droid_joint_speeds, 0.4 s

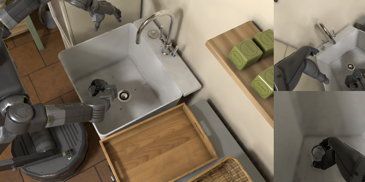R joints 67 10 -123 52 -17 36 113, 399 29 42, -47 19 -86, 37 93 0, 48, tips 15 14 125, 21 77 126, 4 78 126, -12 77 122, -28 76 109. L joints 108 14 -68 85 66 -103 63, 534 15 606, 0 0 -100, -100 0 0, 96, tips 15 12 123, 21 -106 124, 4 -106 125, -13 -107 122, -28 -104 102. Torso joints 252. Camera 213 -762 1585, 25 38 -89, 87 -49 3

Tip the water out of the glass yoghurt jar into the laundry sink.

[0.00, 0.00, 0.00, 0.00, 0.00, 0.00, 0.00, 0.67, 0.003, 0.022, -0.006, 0.000, -0.015, -0.002, 0.000, -0.005, -0.002, 0.000, -0.009, 0.000, 0.000, -0.003, 0.000, 0.00, 0.00, 0.00, 0.00, 0.00, 0.00, 0.00, 0.00, 0.000, 0.000, 0.000, 0.000, 0.000, 0.000, 0.000, 0.000, 0.000, 0.000, 0.000, 0.000, 0.000, 0.000, 0.000, 0.000]
